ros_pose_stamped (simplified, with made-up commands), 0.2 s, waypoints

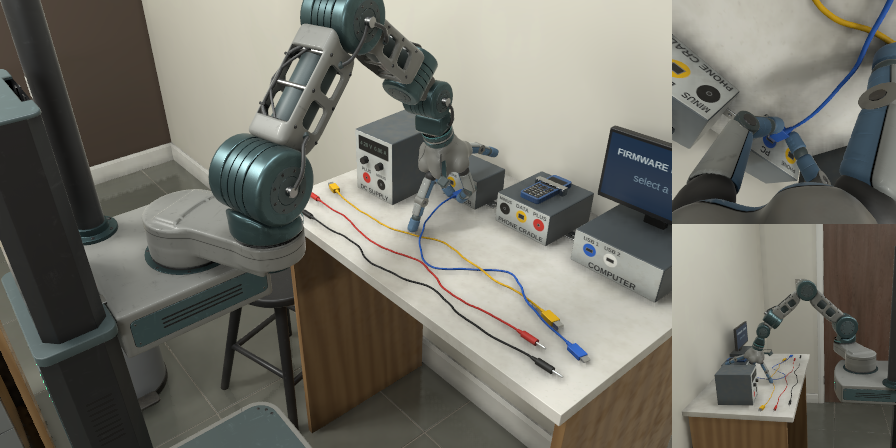R 626 -56 47, 38 3 -93, -3 100 3, 10, tips 0 -13 157, 126 0 136, 0 16 157, -124 0 137. Base. Camera -217 -859 701, 47 71 -53, 81 -58 -5
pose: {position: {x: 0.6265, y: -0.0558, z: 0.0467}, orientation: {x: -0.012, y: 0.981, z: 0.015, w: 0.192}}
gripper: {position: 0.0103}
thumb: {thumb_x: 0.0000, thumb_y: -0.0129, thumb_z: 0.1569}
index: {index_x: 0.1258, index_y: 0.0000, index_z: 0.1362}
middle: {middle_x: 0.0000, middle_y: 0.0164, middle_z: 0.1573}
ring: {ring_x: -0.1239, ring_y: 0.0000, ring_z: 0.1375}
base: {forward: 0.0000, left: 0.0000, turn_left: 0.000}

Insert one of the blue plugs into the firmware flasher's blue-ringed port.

pose: {position: {x: 0.6326, y: -0.0554, z: 0.0463}, orientation: {x: -0.013, y: 0.981, z: 0.016, w: 0.193}}
gripper: {position: 0.0000}
thumb: {thumb_x: 0.0000, thumb_y: 0.0079, thumb_z: 0.1448}
index: {index_x: 0.1260, index_y: 0.0000, index_z: 0.1359}
middle: {middle_x: 0.0000, middle_y: -0.0166, middle_z: 0.1343}
ring: {ring_x: -0.1251, ring_y: 0.0000, ring_z: 0.1363}
